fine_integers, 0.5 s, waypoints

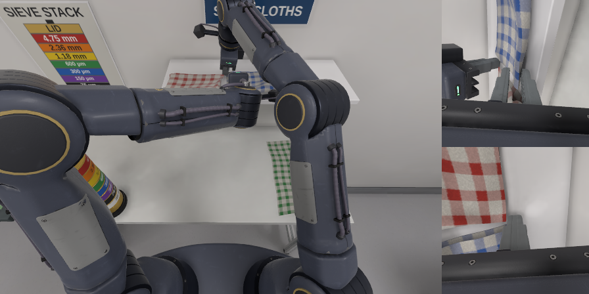R 665 -15 377, 36 8 -93, 93 -3 35, 0. L 548 -42 384, 88 0 -47, -47 0 -88, 16. Base. Head 0 52. Camera 48 0 748, 61 0 -79, 0 -100 0
66477,-1499,37656,20727,20409,4669,0,54849,-4156,38392,-15556,15569,-9377,1590,0,0,0,9,9088

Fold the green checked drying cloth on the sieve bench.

66067,-3070,42595,20827,20500,4515,1500,52436,-3955,39352,-15613,15633,-9311,2490,6,23,-1,-1,9086
